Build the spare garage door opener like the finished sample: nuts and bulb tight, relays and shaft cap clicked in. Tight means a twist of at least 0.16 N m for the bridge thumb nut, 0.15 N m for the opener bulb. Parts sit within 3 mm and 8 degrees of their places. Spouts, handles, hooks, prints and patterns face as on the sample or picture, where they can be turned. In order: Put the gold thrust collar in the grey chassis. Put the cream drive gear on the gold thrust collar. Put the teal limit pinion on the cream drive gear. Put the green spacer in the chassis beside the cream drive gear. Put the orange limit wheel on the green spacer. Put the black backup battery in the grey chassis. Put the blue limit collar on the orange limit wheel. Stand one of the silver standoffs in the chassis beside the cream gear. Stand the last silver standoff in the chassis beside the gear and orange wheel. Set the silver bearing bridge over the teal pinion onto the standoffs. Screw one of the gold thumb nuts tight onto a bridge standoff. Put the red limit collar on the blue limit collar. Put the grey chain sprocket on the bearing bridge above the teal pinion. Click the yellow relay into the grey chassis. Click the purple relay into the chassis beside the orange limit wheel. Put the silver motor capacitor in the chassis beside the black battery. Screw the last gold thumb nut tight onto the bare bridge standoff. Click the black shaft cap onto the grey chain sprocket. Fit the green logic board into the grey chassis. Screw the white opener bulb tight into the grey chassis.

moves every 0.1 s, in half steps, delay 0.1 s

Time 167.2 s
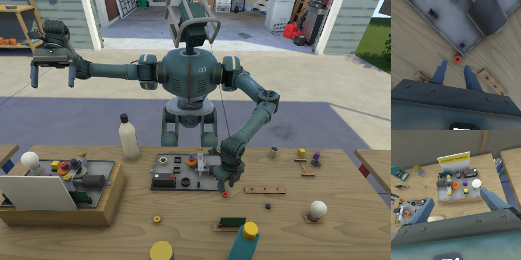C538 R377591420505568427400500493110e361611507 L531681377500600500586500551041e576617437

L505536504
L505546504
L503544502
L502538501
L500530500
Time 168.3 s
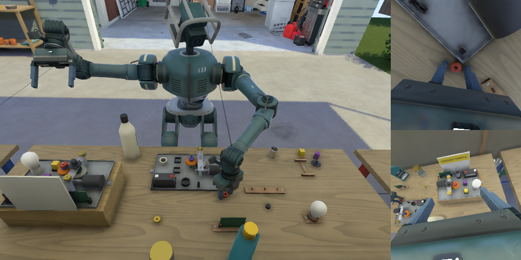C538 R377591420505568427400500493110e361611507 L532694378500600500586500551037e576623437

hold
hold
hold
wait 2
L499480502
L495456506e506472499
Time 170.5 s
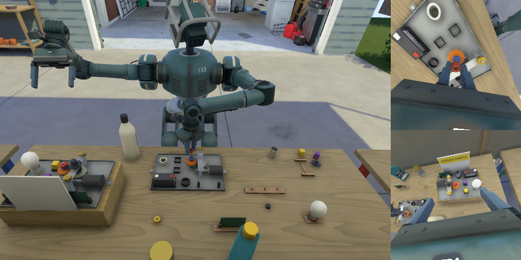C538 R377591420505568427400500493110e361611507 L497666415500600501576500565023e569606436

hold
L504516498
L506530499
L504532498
L501524498
L500520500
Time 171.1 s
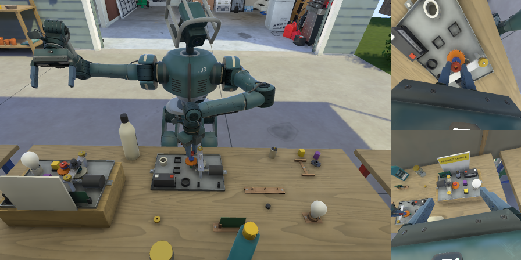C538 R377591420505568427400500493110e361611507 L497671415500600500576500565023e569608436

L500514500
L500508500
hold
hold
hold
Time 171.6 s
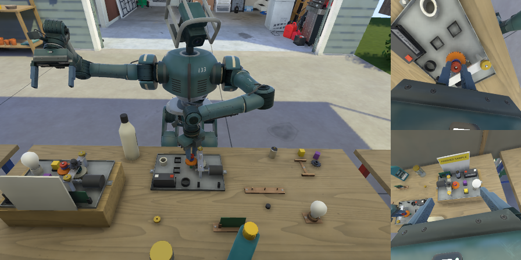C538 R376591420505568427400500493110e361611507 L497674415500600500576500565023e569610436

L500508500
L500514500500500500510
L498512499500500500509
hold
hold
hold
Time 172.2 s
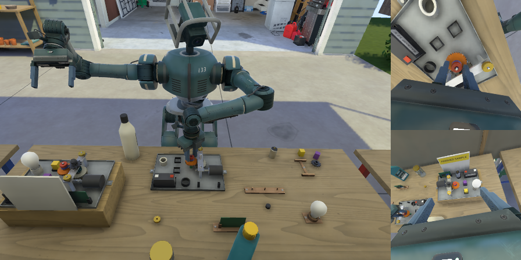C538 R376591420505568427400500493110e361611507 L497676415500600500576500565032e569611436

hold
L502480501
L507458501500498500505
L530446501500492500500e531466512
L559450503500484500500e555464520
L586472504500478500500e577482528
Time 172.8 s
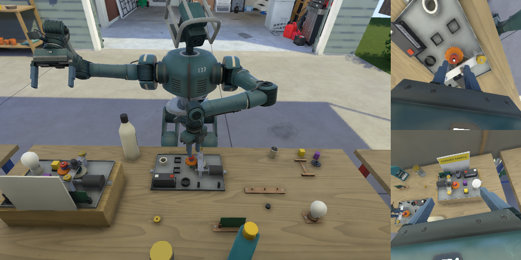C538 R376592420505568427400500493110e361611507 L501668415500600500574500567037e572607437

L602496503500476500500e590500535
L610510502500474500500e592508542
L609512504500472500500e587506548
L607512503500472500500
L607512503500472500500
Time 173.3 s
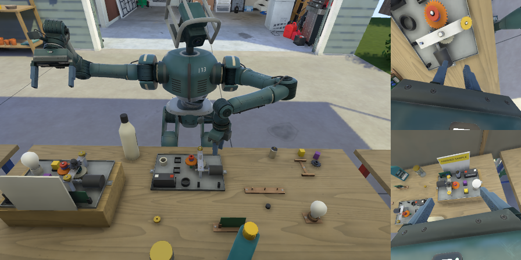C538 R377591420505568427400500493110e361611507 L529668416499600500556501583037e595605447

L609510504500474500500
L609510504501474498500
L607512503501474498500
L606512502500472500500
L607510503500472500500
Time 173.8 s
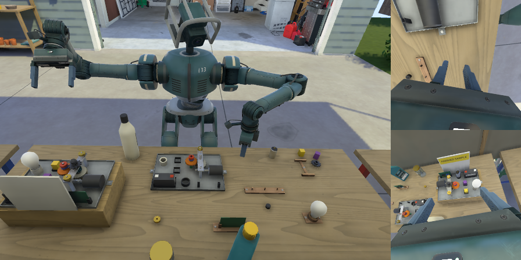C538 R376591420505568427400500493110e361611507 L555670417500600500536500593037e614609464

L609510504500472500500
L607510503500474500500e533508562
L607510503500474500500e529506561
L608510501500472500500e522506553
L607512503500472500500
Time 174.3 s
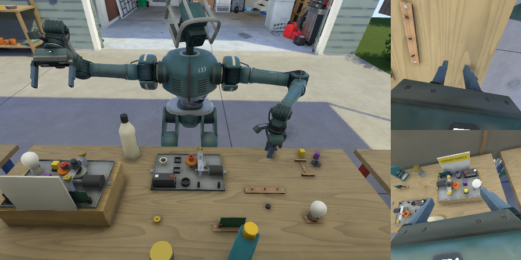C538 R376592420505568427400500493110e361611507 L587673418499600500509500600037e625613481

L607510503500474500500
L608510501501474498500
L608510501500472497500
L608512501498472499500
L609512504500472500500
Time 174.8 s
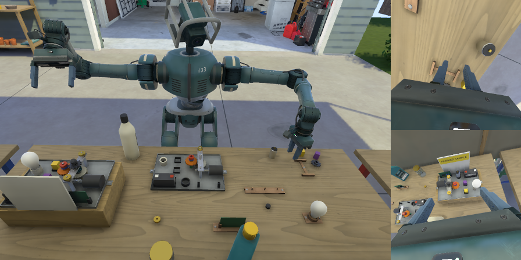C538 R376591420505568427400500493110e361611507 L616676419500600500484500599037e628615492

L607510503500474500500
L603510502500474500500
L597510500498476499500
L574508500498482499500
L550504501500488500500
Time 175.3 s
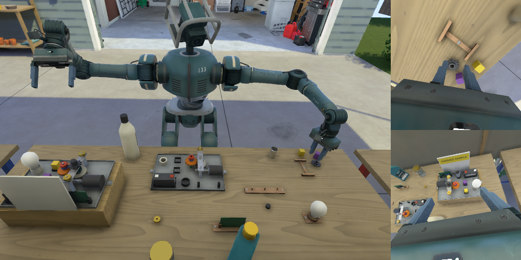C538 R377591420505568427400500493110e361611507 L643679420500600500461500592037e629617494

L526502500500494500500
hold
hold
hold
hold
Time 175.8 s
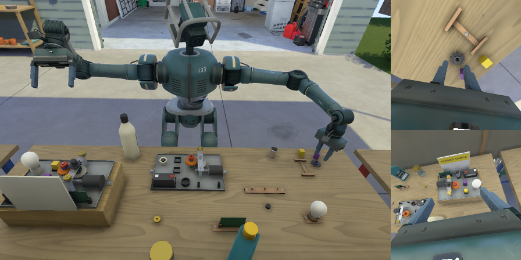C538 R376591420505568427400500493110e361611507 L648679420500600500458500591037e628617492

L499516502
L496532505
L498542506
L498542503
L499536502501498498500
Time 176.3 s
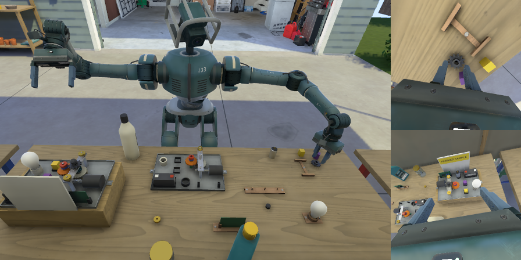C538 R377591420505568427400500493110e361611507 L648686421500600500458500591037e628618493

L499528502
L500514500
hold
hold
L500502500500500500478
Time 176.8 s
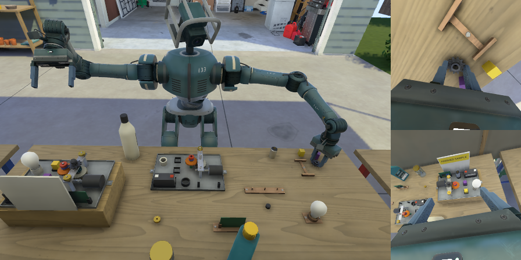C538 R377591420505568427400500493110e361611507 L648691421500600500457500590037e628619492

hold
L500502500
hold
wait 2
L500502500500500500510
L500502500500500500508
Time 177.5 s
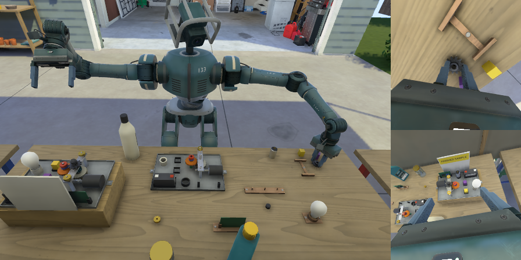C538 R376591420505568427400500493110e361611507 L647691421501600500457500590029e628619492

hold
hold
hold
hold
L500488500
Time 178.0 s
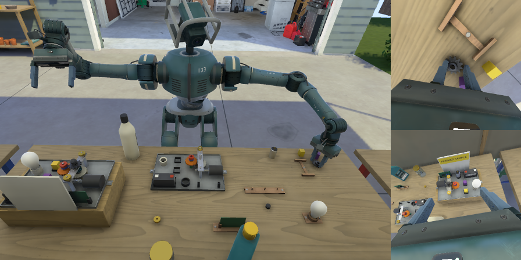C538 R376591420505568427400500493110e361611507 L647691421501600500457500590037e628619492

L500472500
L500456500
L502450501
L502456501
L500468500
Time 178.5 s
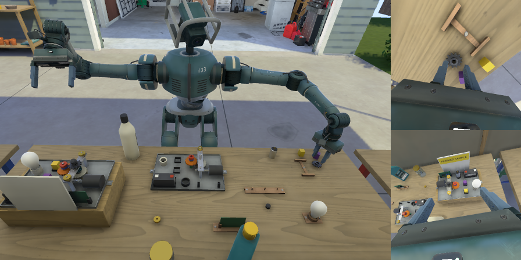C538 R376591420505568427400500493110e361611507 L648683421501600500457500590037e629617493

L500484500
L500494500
hold
hold
L502504494
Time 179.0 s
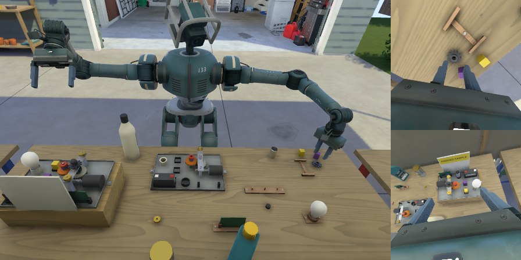C538 R377591420505568427400500493110e361611507 L648678421500600500457500590037e629617494

L503506490499500502500
Re501500498 L502506491e497492490
hold
hold
hold
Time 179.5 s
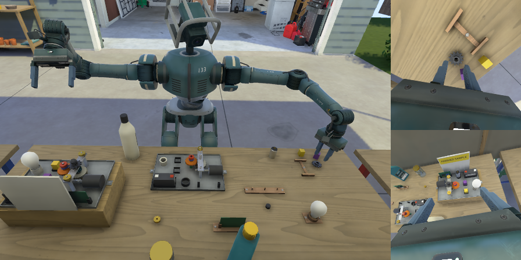C538 R376591420505568427400500493110e361611507 L648679419500600499457500590037e628616492

L502516501
L500534500
L500544500
L500542500
L500536500
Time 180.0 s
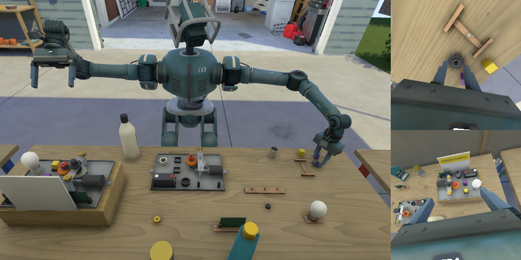C538 R377591420505568427400500493110e361611507 L648686420500600500457500590037e628617491

L500528500
L500514500
hold
hold
L500502500500500500479
hold
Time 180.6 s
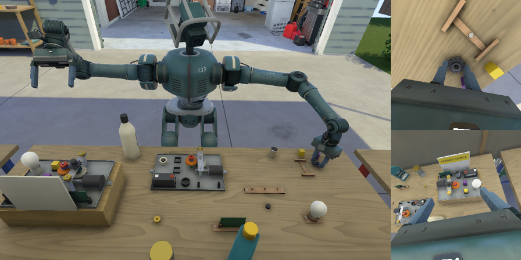C538 R376591420505568427400500493110e361611507 L648691420500600499457500590037e628618490

hold
hold
hold
hold
L500504500500500500495
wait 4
L496484499
L487464500
